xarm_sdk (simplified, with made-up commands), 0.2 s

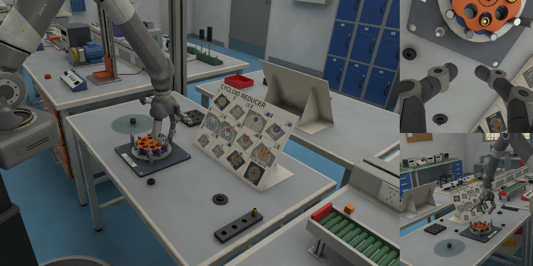R 474 -254 129, 6 0 -100, 100 -3 6, 25, tips 0 -25 176, 30 124 157, 0 23 178, -30 125 157. Base. Camera -371 -853 722, 77 41 -48, 48 -88 2
arm.set_servo_cartesian([473.9, -253.6, 129.4, 176.3, 0.1, 88.4])
arm.set_gripper_position(137)
arm.move_thumb(0.0, -25.0, 175.7)
arm.move_index(30.3, 124.0, 157.5)
arm.move_middle(0.0, 22.8, 178.0)
arm.move_ring(-30.3, 124.5, 157.1)
base.move(0.0, 0.0, 0.0)

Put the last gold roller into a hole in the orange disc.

arm.set_servo_cartesian([455.4, -317.3, 129.3, 176.3, 0.6, 76.4])
arm.set_gripper_position(136)
arm.move_thumb(0.0, -25.1, 175.7)
arm.move_index(30.3, 124.3, 157.2)
arm.move_middle(0.0, 22.6, 178.0)
arm.move_ring(-30.3, 124.6, 157.0)
